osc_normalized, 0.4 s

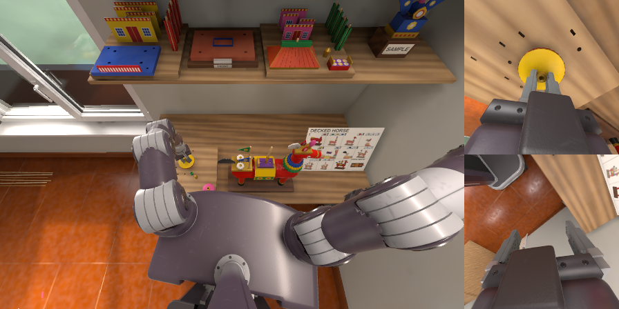R 217 -424 321, 2 -1 -100, 93 -36 2, 94. L 427 377 73, 1 0 -100, 64 -77 0, 21. Base. Camera 5 10 1072, 45 8 -89, 17 -99 0

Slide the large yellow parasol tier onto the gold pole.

[0.000, 0.000, 0.000, 0.000, 0.000, 0.000, -1.00, -0.001, -0.008, 0.055, 0.000, 0.000, 0.000, 0.63, 0.000, 0.000, 0.000]
